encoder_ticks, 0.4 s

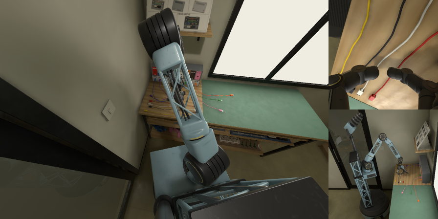R joints -23 42 -31 120 21 29 -29, 582 -77 813, -11 -17 -98, 98 12 -13, 14, tips 0 -20 158, 30 125 157, 0 17 160, -30 122 159. Torso joints 486. Base. Camera 11 188 1627, 56 -12 -82, -21 -98 0
1791,2528,1694,3418,2290,2382,1715,14,0,-20,158,30,125,157,0,17,160,-30,122,159,486,0,0,2048

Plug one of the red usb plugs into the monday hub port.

1792,2541,1696,3396,2289,2395,1721,15,0,-20,158,30,122,158,0,17,160,-30,126,156,486,0,0,2048
